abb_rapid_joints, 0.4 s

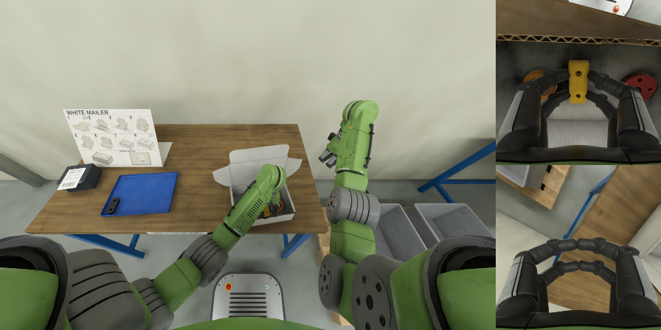R joints 18 13 70 31 119 150 -23, 562 -356 160, 1 0 -100, -55 83 0, 0, tips 18 -8 130, 18 5 130, -18 7 130, -18 -7 130. L joints -40 -6 54 59 130 135 89, 415 -82 18, 0 0 -100, -17 99 0, 22, tips 18 19 145, 18 -19 145, -18 -19 145, -18 19 145. Torso joints 766. Base. Head 0 52. Camera 109 -2 725, 61 0 -79, 0 -100 0
T_ROB_R: MoveAbsJ [18.3,12.9,70.1,30.9,118.6,149.8,-23.4], vmax, fine, tool0;
T_ROB_R: g_MoveTo 0.0;
T_ROB_R: Set_thumb [18.3,-8.3,130.0];
T_ROB_R: Set_index [18.4,4.7,129.9];
T_ROB_R: Set_middle [-18.4,6.6,130.0];
T_ROB_R: Set_ring [-18.4,-6.8,129.7];
T_ROB_L: MoveAbsJ [-39.9,-6.4,54.0,58.9,129.6,135.0,89.4], vmax, fine, tool0;
T_ROB_L: g_MoveTo 22.2;
T_ROB_L: Set_thumb [18.0,18.8,145.5];
T_ROB_L: Set_index [18.4,-19.4,145.5];
T_ROB_L: Set_middle [-18.4,-19.3,145.4];
T_ROB_L: Set_ring [-18.4,18.9,145.4];
Set_torso [765.6];
Set_base [0.0,0.0,0.0];
Set_head [0.0,51.9];

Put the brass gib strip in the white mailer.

T_ROB_R: Set_thumb [18.3,-7.1,129.5];
T_ROB_R: Set_index [18.4,1.9,128.7];
T_ROB_R: Set_middle [-18.4,4.1,129.1];
T_ROB_R: Set_ring [-18.4,-3.8,128.7];
T_ROB_L: MoveAbsJ [-39.9,-6.4,54.1,58.9,129.6,135.1,89.3], vmax, fine, tool0;
T_ROB_L: g_MoveTo 30.3;
T_ROB_L: Set_thumb [18.0,23.2,145.8];
T_ROB_L: Set_index [18.4,-22.7,145.4];
T_ROB_L: Set_middle [-18.4,-23.4,145.4];
T_ROB_L: Set_ring [-18.4,22.3,145.4];
Set_base [0.0,-0.1,0.0];
